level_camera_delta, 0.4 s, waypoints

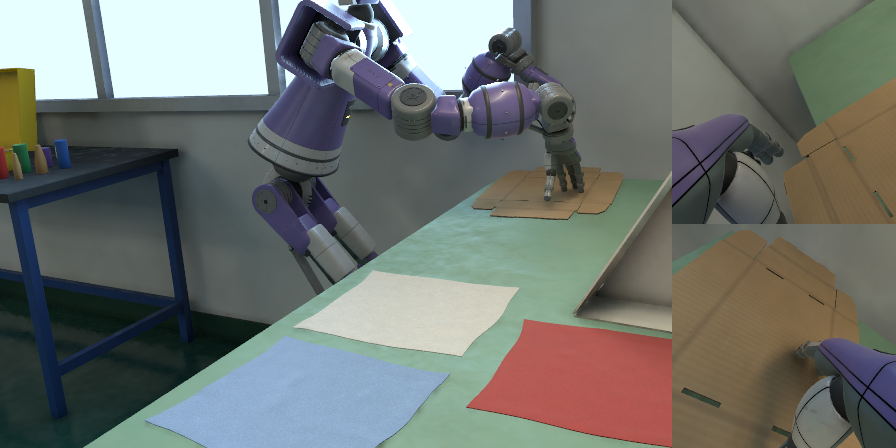R 462 412 1603, -12 98 -18, 56 21 80, 96, tips 15 -6 124, 25 133 108, 6 154 100, -15 132 109. L 525 283 1910, 0 100 0, -93 0 37, 96, tips 15 12 123, 21 -106 124, 4 -106 125, -13 -107 122. Base. Camera 1228, -2 27 96, 100 8 0

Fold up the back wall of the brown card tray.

R497504503499500502500t500500500i499497503m498497505r497497501 L500500500
